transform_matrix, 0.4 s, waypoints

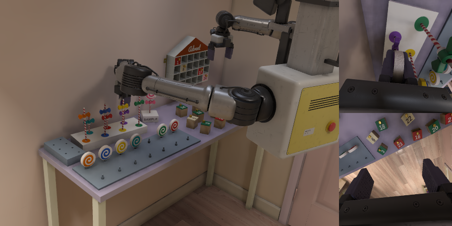R 544 -59 348, 0 0 -100, 0 -100 0, 94. L 630 388 135, 0 1 -100, -98 -19 0, 12. Base. Camera -728 986 764, 78 -48 -41, -50 -86 7
right matrix: 1.000 0.000 0.000 0.544 0.000 -1.000 0.000 -0.059 0.000 0.000 -1.000 0.348; gripper: 0.094
left matrix: 0.187 -0.982 0.003 0.630 -0.982 -0.187 0.006 0.388 -0.005 -0.004 -1.000 0.135; gripper: 0.012
base: 0.000 0.000 0.000

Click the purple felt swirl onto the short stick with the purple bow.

left matrix: 0.188 -0.982 -0.003 0.632 -0.982 -0.188 -0.001 0.388 0.001 0.003 -1.000 0.114; gripper: 0.009
